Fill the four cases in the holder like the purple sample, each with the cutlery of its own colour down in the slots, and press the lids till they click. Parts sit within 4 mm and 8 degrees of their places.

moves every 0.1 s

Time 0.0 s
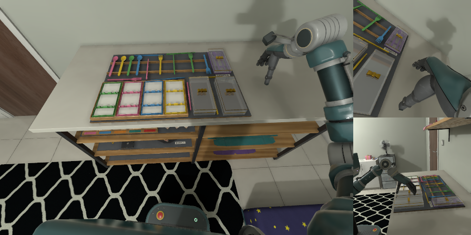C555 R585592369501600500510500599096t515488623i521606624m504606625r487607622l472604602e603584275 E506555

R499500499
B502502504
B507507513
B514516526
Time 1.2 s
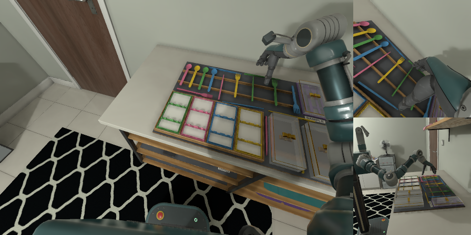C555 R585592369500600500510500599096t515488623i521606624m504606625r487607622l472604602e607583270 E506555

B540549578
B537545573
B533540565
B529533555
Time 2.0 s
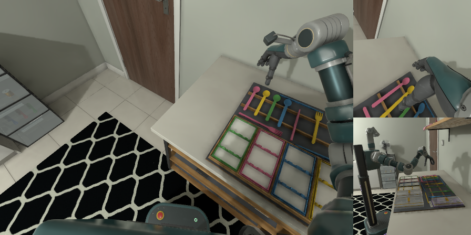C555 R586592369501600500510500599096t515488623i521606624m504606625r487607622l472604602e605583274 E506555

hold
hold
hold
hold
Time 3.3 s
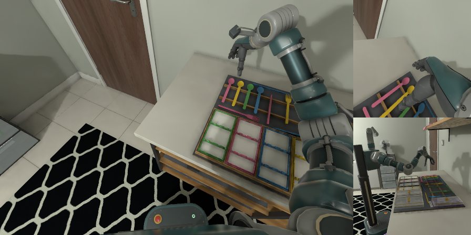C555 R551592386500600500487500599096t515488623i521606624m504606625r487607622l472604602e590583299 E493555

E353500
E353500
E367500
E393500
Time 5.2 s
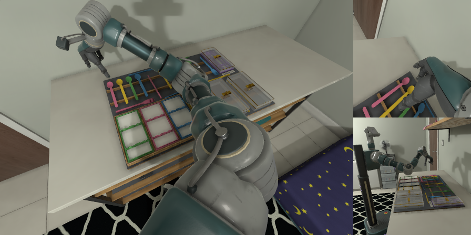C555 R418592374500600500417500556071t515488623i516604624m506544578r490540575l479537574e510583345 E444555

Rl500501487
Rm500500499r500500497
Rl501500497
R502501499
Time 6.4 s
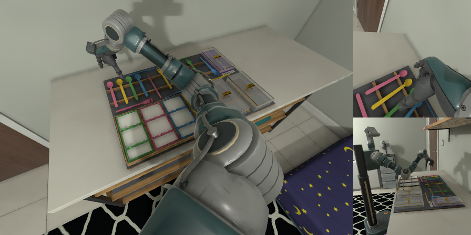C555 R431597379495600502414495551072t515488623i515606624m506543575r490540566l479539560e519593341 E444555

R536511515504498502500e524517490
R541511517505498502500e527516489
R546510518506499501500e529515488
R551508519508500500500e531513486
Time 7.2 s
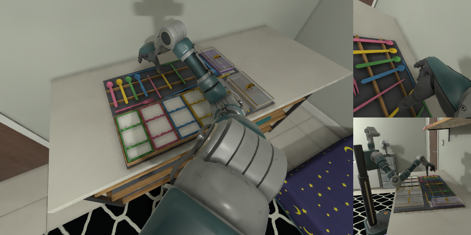C555 R471602395494597522413484548072t515488623i515606624m506543575r490540566l479539560e544605329 E444555

R561499504505504497500
R559499496501505498500e535500481
R556499489497505500500e535498480
R553499483494506500500e534495480
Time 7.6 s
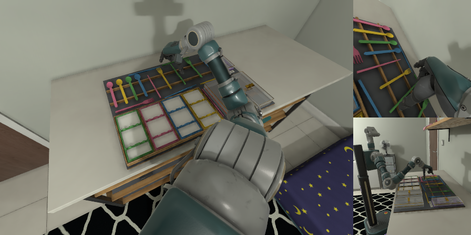C555 R492602394497597524416485552072t515488623i515606624m506543575r490540566l479539560e558606321 E444555

R550499479492507501500e532494480
R546497476491507501500e531492480
R543494474491507501500e529490481
R539493474491506501500e527489481
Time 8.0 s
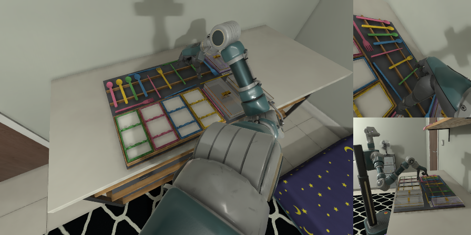C555 R513600384498599512422490562072t515488623i515606624m506543575r490540566l479539560e570604311 E444555

R535492475492506500500e524488483
R531491477493505500500e522487485
R526490479494504499500e519487487
R522490481495504499500e517487489
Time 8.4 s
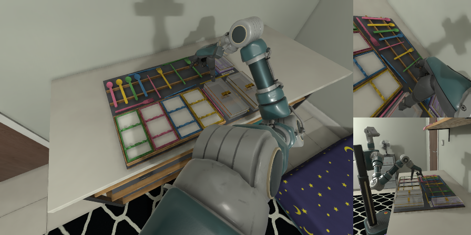C555 R525596375498600504426496567072t515488623i515606624m506543575r490540566l479539560e579600304 E444555

R518491483497503499500e514488491
R514493486497503499500e511490493
R510494490498502499500e508491496
R507496493498501499500e505492499
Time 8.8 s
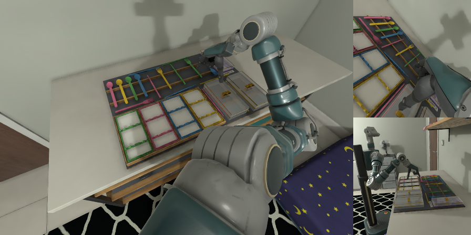C555 R531593370499600501429499570072t515488623i515606624m506543575r490540566l479539560e584596300 E444555

R504498496
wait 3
R499501499
hold
R499502498
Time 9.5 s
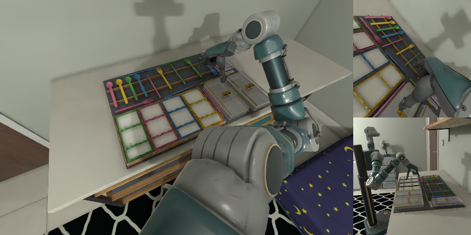C555 R532592369500600500429500570072t515488623i515606624m506543575r490540566l479539560e585596299 E444555

hold
hold
hold
R499500499
R499495499e501493502
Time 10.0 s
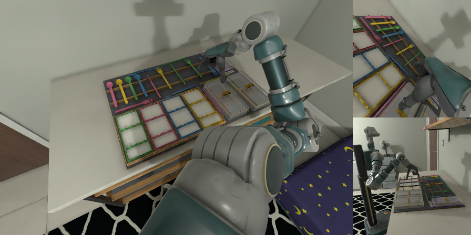C555 R532592369500600500429500570072t515488623i515606624m506543575r490540566l479539560e585596299 E444555

R499488499e501485502
R499481500e500478503
R499475500e499475504
R499472499e499473505
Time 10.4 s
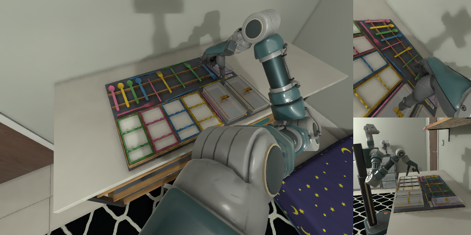C555 R532591369500600500429500570072t515488623i515606624m506543575r490540566l479539560e585597300 E444555

R499473499e500473504
R499477499e500475502
R500479499e500475502
R500478499e500476502
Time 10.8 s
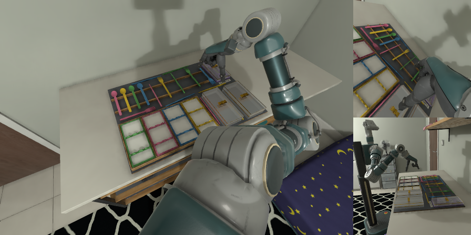C555 R532591369500600500429500570072t515488623i515606624m506543575r490540566l479539560e585596300 E444555

R499478499e500476502
R499479499e500476502
R499480499e500477502
R499483499e500478501
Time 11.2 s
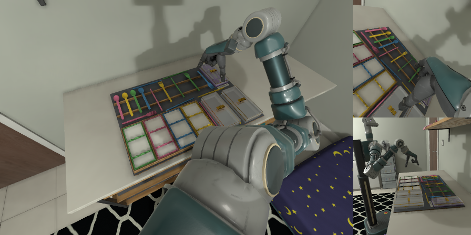C555 R532591369500600500429500570072t515488623i515606624m506543575r490540566l479539560e585595300 E444555

R499488500e500482499
hold
hold
R499501499
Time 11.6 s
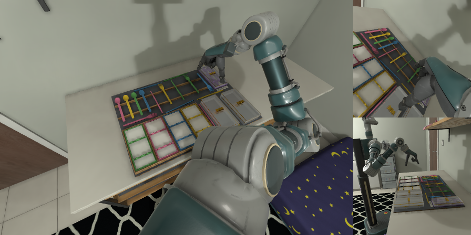C555 R532593369500600500429500570072t515488623i515606624m506543575r490540566l479539560e585596299 E444555

R499500499
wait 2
Re494505506
Re488511508
Re486513509
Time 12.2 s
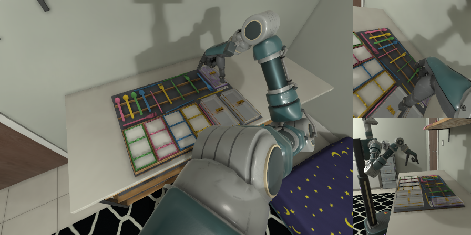C555 R532592369500600500429500570072t515488623i515606624m506543575r490540566l479539560e583598300 E444555

R494501500500499499500t500505501i500495501
R487502500500497499500t500511502i500490502
R478506501500493500500t500512501i500488501
R468511502500490500500t500511499i500487495e498493512
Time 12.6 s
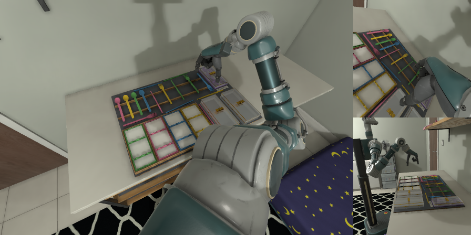C555 R527593369500600500426500567057t515498625i515595626m506543575r490540566l479539560e580599303 E444555

R458517503500488500500t500510494i500489491e497492514
R452521503500486500500t500511487i501489484e493493518
R448524504501484500500t501511484i501489487e487497522
R447525504501484500500t501509488i501490492
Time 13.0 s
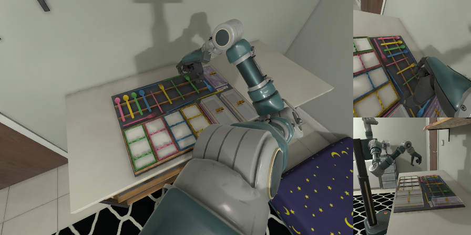C555 R509601371501600499414501551033t516513613i516578610m506543575r490540566l479539560e577597310 E444555

R447525504500484501500t501511494i501490498
R448525503500484501500t501510498i501490500
R448526503501484501500t501511499i501495500
R448526503501484501500t500505500i500499500
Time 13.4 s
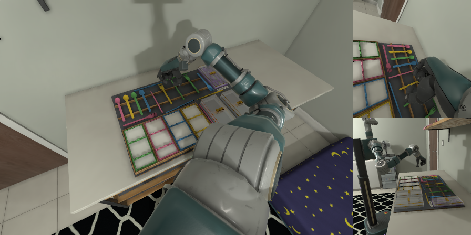C555 R491610372501600499406502533016t517524607i517567608m506543575r490540566l479539560e572592320 E444555

R449525503501485501500t500501498i501494497m500500498r500500499l500500499
R452524503500486501500t500496500i500498500m500500499r499500500l499500500e477474532
R455523503500487501500t500501500l499500500e472481529
R458522504501487501500i500500501m500500501r500500501l500500501e465500522
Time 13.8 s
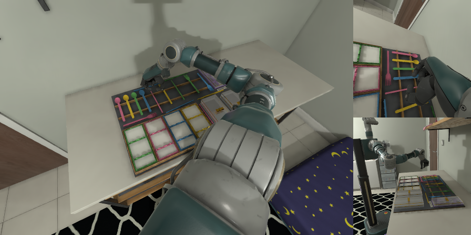C555 R471621373502600499401502513013t517526606i518564607m506543573r490540566l478539559e563583333 E444555

R458521503501487501500t501510497i502490496m500500499r500501498l501500498
R455523502501486501500t500502500i499500500m500500501r501500500l501500500
R451525501501485501500i499503501r500500501
R449527502501485501500
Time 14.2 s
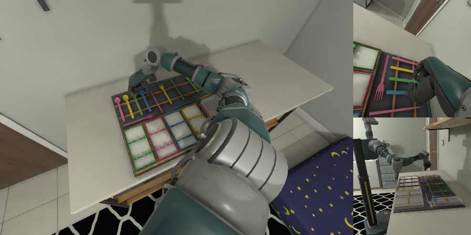C555 R452631376501600500400501491007t517531606i518562607m506543574r490540566l479539559e543593337 E444555

R449527502501485500500
R450527502501485500500
R451527501501485500500
R456526501501486500500
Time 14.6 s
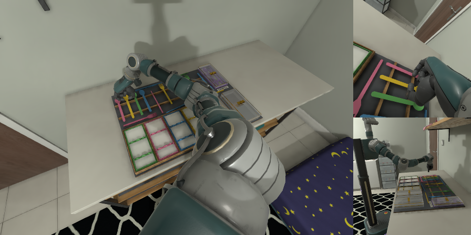C555 R431643377502600500404502471009t517530606i518564608m506543575r490540566l479539560e517599338 E444555

R463523501501488500500
R472519501501491501500
R481515500501494501500
R490510499501497500500
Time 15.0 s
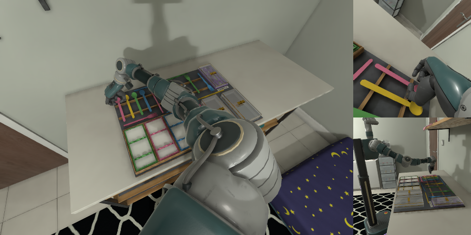C555 R420650378501600501409501458009t517530606i518564608m506543575r490540566l479539560e499597336 E444555

hold
R500501499500500500500
hold
hold
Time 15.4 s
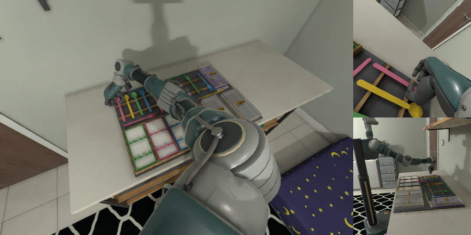C555 R418652378501600501410502457009t517530606i518564608m506543575r490540566l479539560e496596335 E444555

hold
hold
R501500499
R502499499
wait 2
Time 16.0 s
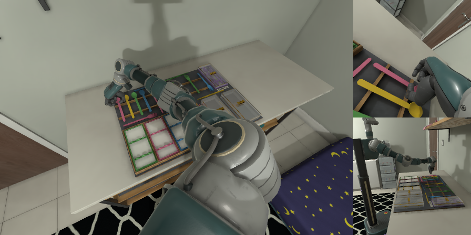C555 R418652378501600501410502457009t517530606i518564608m506543575r490540566l479539560e497596335 E444555

hold
R501508499
R502515500
R502519500
R500517499
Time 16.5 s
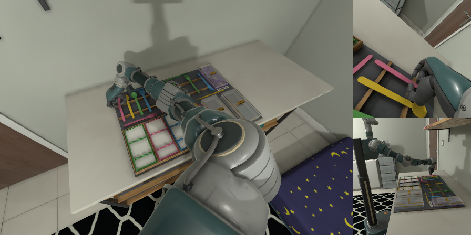C555 R419656379502600501410502457009t517530606i518564608m506543575r490540566l479539560e495597335 E444555

R500513498
R500508498
hold
hold
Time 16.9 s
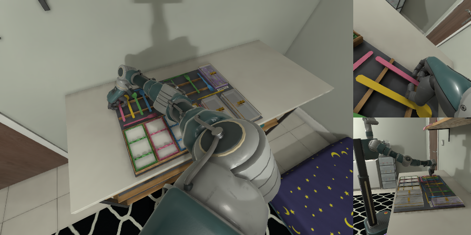C555 R419661378501600501410502457009t517530606i518564608m506543575r490540566l479539560e493597334 E444555

hold
Rt500505500i500495500
hold
Ri500495500
Ri500495500
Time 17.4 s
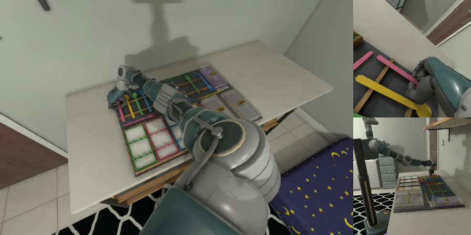C555 R419660378501600501410502457002t517534606i518560608m506543575r490540566l479539560e493597334 E444555

Rt500499500i500499500
Rt501499499i501498499m500500499r500500499l500500499
Rt501501498i501497498m500500497r500500497l500500497
Rl501500497
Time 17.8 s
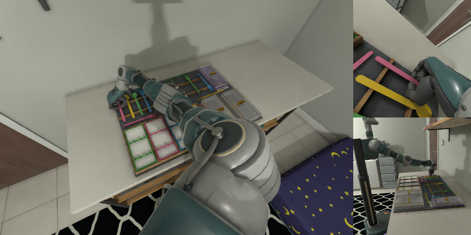C555 R419660379501600501410502457002t518533606i519558608m506543573r490540565l479539559e493597334 E444555

Rt500504499i500496499m500500497r500500497
R501498499m500500497r500500497l501501497
R501494499m500500497
R501489498t500504498i501496498m500500497r500500497l500500498
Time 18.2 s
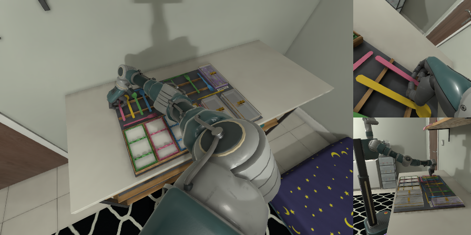C555 R419660379501600501410502457001t518534606i518557608m507543569r490540561l479540555e494597334 E444555

R500485498m500500497r500501497l500500498
R501480499m500500497
R501481499
Rt501504499m500501498r500501499l500501499
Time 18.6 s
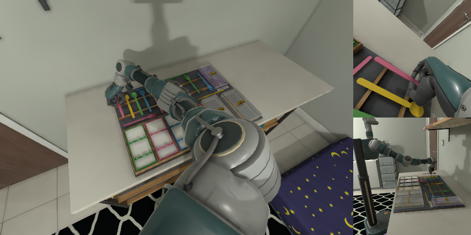C555 R419652379501600501410502457001t517534606i519557608m507543566r490541558l479540553e496596335 E444555

R500498498
hold
hold
R506495494
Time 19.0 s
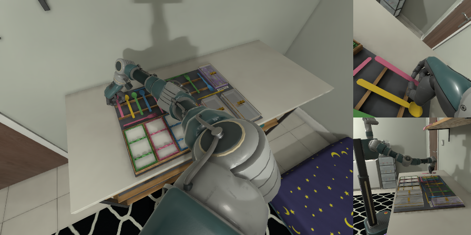C555 R419652379501600501410502457001t518534606i519557608m507544564r490541558l478541552e496596335 E444555

R512491489501501500500
R523490482
R532492474
R540494467500501500500e561509500
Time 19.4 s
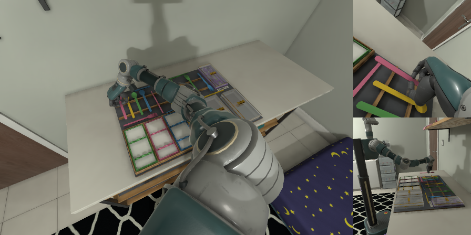C555 R427648372501600502410502458001t518534606i519557608m507544564r490541558l478541552e511601336 E444555

R543496463
R545498462501501500500
R546500462
R546501461501501500500
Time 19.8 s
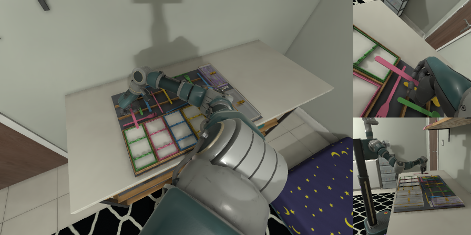C555 R444647358501600504409503459001t518534606i519557608m507544564r490541558l478541552e538601334 E444555

R546503462
R545505462500501500500
R544506463500501500500
R540508466501501500500
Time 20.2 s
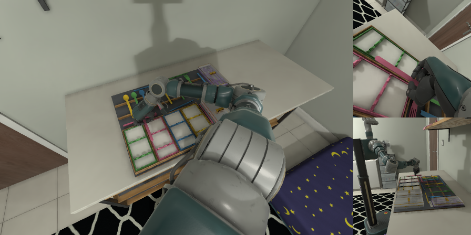C555 R462648343501600505408503460001t518534606i519557608m507544564r490541558l478541552e560592330 E444555

R534509472
R524511479
R515512486
R507509493
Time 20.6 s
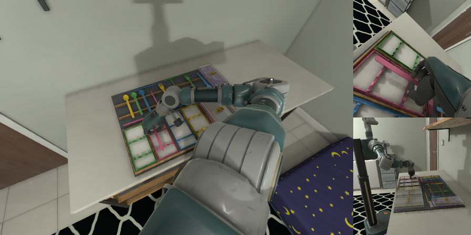C555 R473652334501600506408503460001t518534606i519557608m507544564r490541558l478541552e570584327 E444555

R503504497
hold
hold
hold
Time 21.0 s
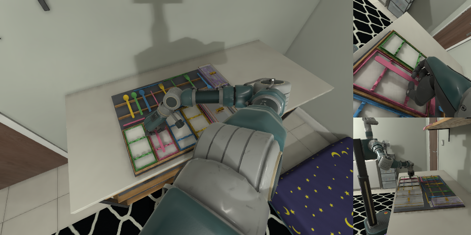C555 R473653333501600506408503460001t518534606i519557608m507544564r490541558l478541552e571584326 E444555

hold
R499502499
hold
hold
hold
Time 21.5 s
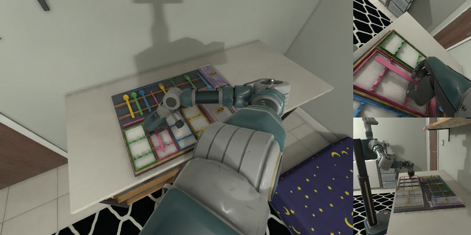C555 R473653333501600506408503460001t518534606i519557608m507544564r490541558l478541552e570584326 E444555

R500504498501500500500
R499507497502500501500
R499508497
R500507498
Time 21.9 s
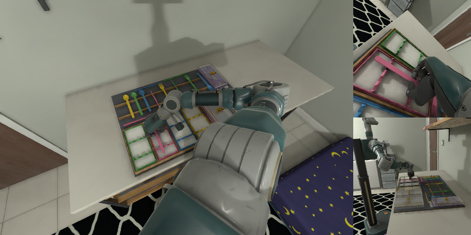C555 R473655333500600507408503460001t518534606i519557608m507544564r490541558l478541552e571586326 E444555

R500506499
R500506499
R499504499
hold
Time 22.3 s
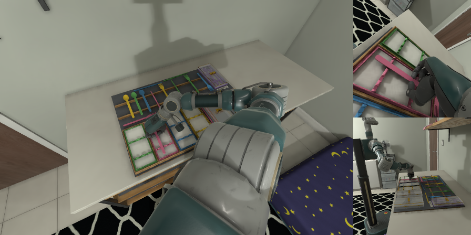C555 R473657333500600507408503460001t518534606i519557608m507544564r490541558l478541552e570587325 E444555

R500501499
hold
Rt500503499i500497499r500501499
Rt500501500i500499500r500501500
Rt500499500i500501500r500499500
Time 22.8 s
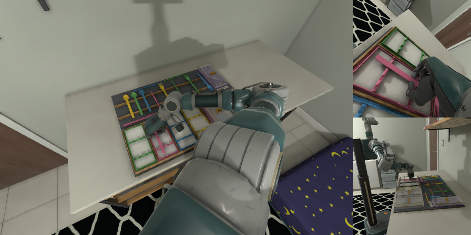C555 R473657333500600507408503460002t518534607i518557608m507544564r490542558l478541552e570587325 E444555

Rt500499500i500501500r500499500
Rt500498500i500502500
Rt500497500i500503499
hold
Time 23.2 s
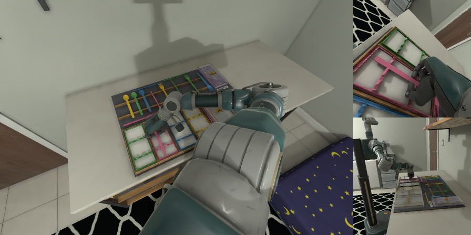C555 R473657333500600507408503460006t518531607i519560608m507544564r491541558l478541552e570587325 E444555

Rt500499500i500502500
R500500499i499502500m500499504r500500503l500499502
R500492499m500500506r500500504l500499504
R499485502m500500506r500499503
R498482515m500500505r500500502l500500503
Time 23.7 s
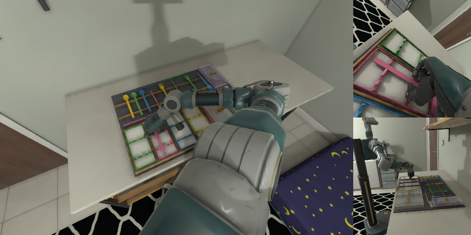C555 R473654333500600507408503460008t518530607i518563607m507544570r491541561l478540556e571585326 E444555

R497485531499499501500r499500502
R495490546498499501500l500500502
R494495553497499502500m500500502r500500502
R494499557497499502500r500500502
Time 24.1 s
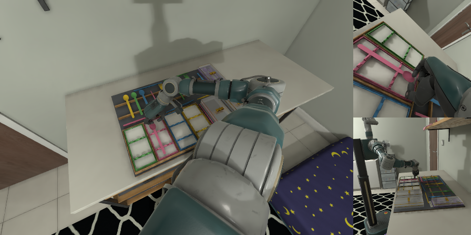C555 R472649350499600505409501459008t518530607i518563607m507544573r490541563l478540558e566585330 E444555

R494501556497498502500r500500502l501500501
R494502556498498501500r500500502
R495503554498499501500
R496504549498499501500l500499501
